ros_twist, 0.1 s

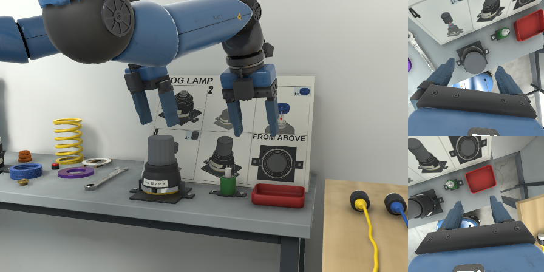R 565 -216 928, 32 0 -95, 21 -97 7, 62. L 524 6 934, 23 -11 -97, -22 -97 5, 94. Camera -117 -590 1045, 79 58 -17, 59 -81 0

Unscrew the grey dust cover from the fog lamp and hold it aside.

right_twist: {linear: {x: 0.000, y: 0.000, z: 0.000}, angular: {x: 0.00, y: 0.00, z: 0.00}}
right_gripper: {position: 0.062}
left_twist: {linear: {x: 0.009, y: -0.007, z: -0.131}, angular: {x: 0.28, y: 0.60, z: 0.00}}
left_gripper: {position: 0.094}
